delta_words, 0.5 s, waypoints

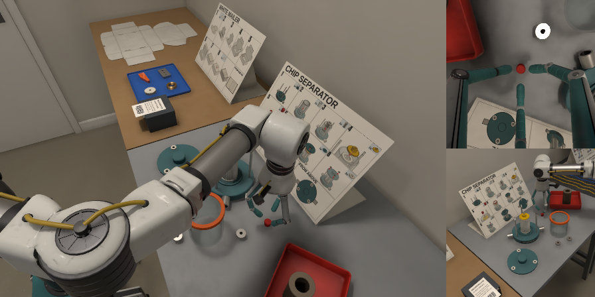R 116 651 380, 0 100 0, -38 0 93, 34, tips 0 -24 199, 20 12 200, -20 11 199. Base. Camera 705, -1 72 70, 100 1 0

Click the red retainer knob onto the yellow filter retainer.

R down 41 away 2 tipaway 0 open 1t500501500i500500500m500500500 B500500500
